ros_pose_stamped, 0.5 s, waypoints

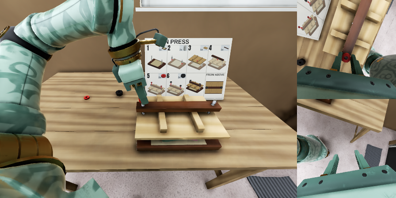R 363 -341 148, 34 25 -91, 87 -45 20, 50. L 419 194 161, 17 -19 -97, -73 -68 0, 27. Base. Head 34 41. Camera 233 48 359, 62 43 -66, 57 -82 0
right_pose: {position: {x: 0.3631, y: -0.3406, z: 0.1483}, orientation: {x: -0.823, y: -0.526, z: -0.215, w: 0.015}}
right_gripper: {position: 0.0502}
left_pose: {position: {x: 0.4194, y: 0.1940, z: 0.1610}, orientation: {x: 0.910, y: -0.395, z: 0.117, w: 0.051}}
left_gripper: {position: 0.0266}
base: {forward: 0.0000, left: 0.0000, turn_left: 0.000}
head: {pan: 0.601, tilt: 0.720}

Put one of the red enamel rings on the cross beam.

right_pose: {position: {x: 0.3628, y: -0.3406, z: 0.1484}, orientation: {x: -0.822, y: -0.527, z: -0.217, w: 0.015}}
left_pose: {position: {x: 0.4194, y: 0.1937, z: 0.1498}, orientation: {x: 0.910, y: -0.395, z: 0.115, w: 0.055}}
left_gripper: {position: 0.0000}
head: {pan: 0.598, tilt: 0.721}
